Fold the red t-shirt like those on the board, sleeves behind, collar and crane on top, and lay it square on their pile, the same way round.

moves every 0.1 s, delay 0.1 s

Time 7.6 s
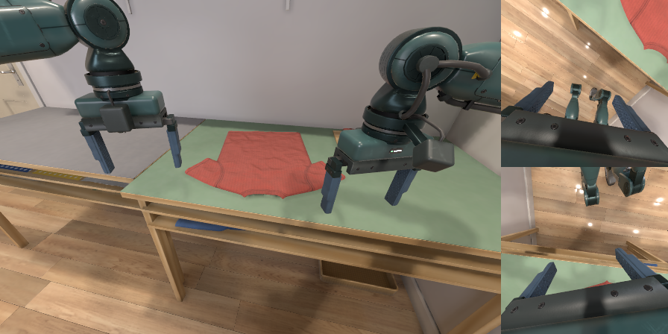C533 R544561314501600500401501484110e613519286 L449551330501600500599499515110e397508276 E491532

hold
R500498500 L500499500
R500494500e500494500 L500495500e500494500
R500489500e500488500 L500489500e500488500
R500484500e500483500 L500483500e500483500
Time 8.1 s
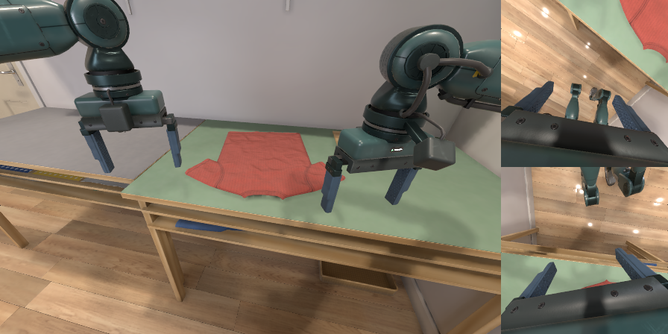C533 R544561314501600500401501484110e613519286 L449551330501600500599499515110e397508276 E491532

R500480500e500481500 L500479500e500481500
R500475500e499479500 L500475500e501478500
R500476500e500479500 L500476500e501479500
R500479500e500480500 L500479500e500480500
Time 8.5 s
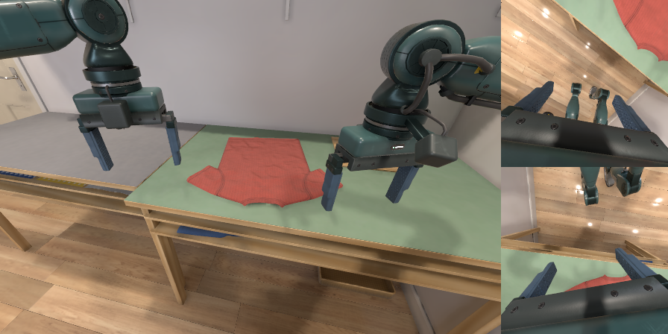C533 R544559314501600500401501484110e613519286 L449549330501600500599499515110e397507276 E491532

R500481500e500480500 L500481500e500480500
R500480500e500480500 L500480500e500480500
R500481500e500480500 L500481500e500480500
R500481500e500480500 L500481500e500480500
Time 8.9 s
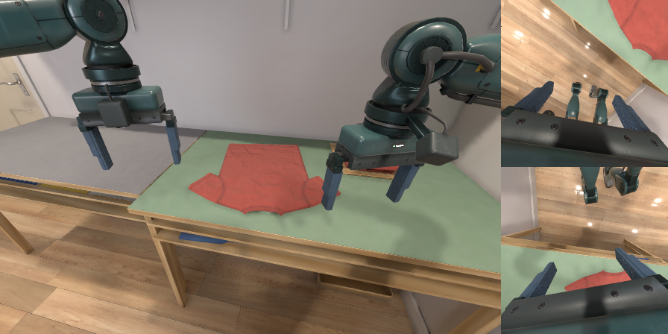C533 R544559314501600500401501484110e613519286 L449550330501600500599499515110e397507276 E491532

R500480500e500480500 L500480500e500480500
R500480500e500480500 L500480500e500480500
R500480500e500480500 L500480500e500480500
R500480500e500480500 L500480500e500480500
